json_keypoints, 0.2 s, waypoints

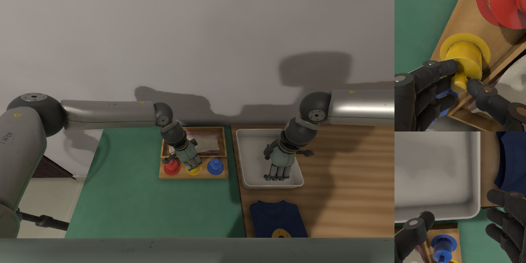R 410 -276 173, 0 1 -100, -100 -1 0, 59, tips 0 -39 145, 23 38 147, 0 38 146, -23 37 146. L 473 16 90, 1 -28 -96, 90 42 -11, 16, tips 0 16 145, 23 -12 145, 0 -17 147, -23 -11 145. Base. Camera 128 -1 799, 58 0 -82, 0 -100 0
{"right": {"points": [410.0, -278.1, 293.4, 450.1, -276.0, 173.6, 370.8, -276.7, 173.3], "thumb": [0.0, -39.3, 144.9], "index": [23.0, 38.1, 146.6], "middle": [0.0, 37.8, 146.4], "ring": [-23.0, 37.4, 146.4]}, "left": {"points": [471.4, 49.7, 205.7, 488.9, 23.8, 88.5, 456.8, 8.7, 92.5], "thumb": [0.0, 16.3, 144.7], "index": [23.0, -11.9, 145.5], "middle": [0.0, -17.1, 147.2], "ring": [-23.0, -11.4, 145.5]}, "base": [0.0, 0.0, 0.000]}

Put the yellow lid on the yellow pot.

{"right": {"points": [409.9, -278.1, 293.6, 450.1, -276.0, 173.7, 370.7, -276.7, 173.4], "thumb": [0.0, -39.4, 144.6], "index": [23.0, 38.3, 146.6], "middle": [0.0, 38.1, 146.4], "ring": [-23.0, 37.7, 146.1]}, "left": {"points": [471.5, 49.8, 209.8, 489.4, 24.2, 92.5, 456.4, 8.7, 96.6], "thumb": [0.0, 16.4, 144.4], "index": [23.0, -13.5, 145.5], "middle": [0.0, -17.5, 147.0], "ring": [-23.0, -12.9, 145.5]}}
